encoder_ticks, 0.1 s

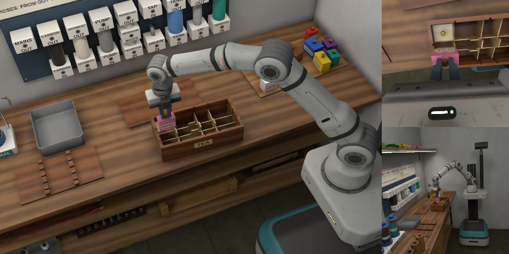R joints 39 41 75 0 65 54, 556 -401 179, -1 1 -100, -100 5 1, 14. Torso joints 442. Base. Camera 822 656 1463, -20 -59 -78, -93 36 -3
2491,2514,2899,2047,2788,2663,14,442,0,0,2048

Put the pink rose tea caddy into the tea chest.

2492,2522,2906,2052,2769,2664,7,442,0,0,2048
